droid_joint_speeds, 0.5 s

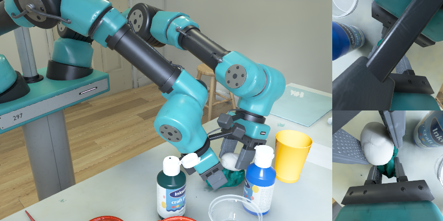R joints -12 67 70 2 24 -46, 804 -28 25, 31 40 -87, 79 -61 0, 32. L joints -12 82 28 2 75 -97, 829 16 61, -9 -36 -93, -94 33 -4, 44. Camera 1077 -565 483, -56 71 -43, 79 62 0

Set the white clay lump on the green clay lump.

[0.00, -0.01, 0.01, 0.00, 0.00, 0.00, 0.67, 0.00, -0.01, 0.00, 0.00, 0.01, 0.00, 0.32]
